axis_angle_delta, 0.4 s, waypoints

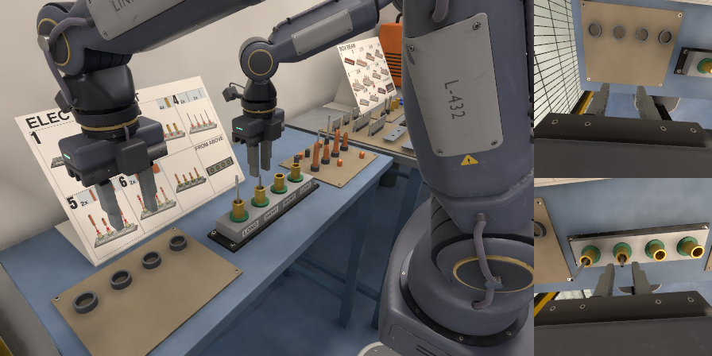R 470 115 122, 0 0 -100, 0 -100 0, 26. L 449 412 184, 0 0 -100, 0 -100 0, 42. Base. Camera 73 574 448, 55 -67 -50, -77 -64 0

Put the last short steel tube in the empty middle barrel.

right position: 1.1 -5.4 4.3; rotation: 0.99 -0.16 0.00 0.1
left rotation: 0.62 -0.71 -0.34 0.1
base: 0.0 0.0 0.0
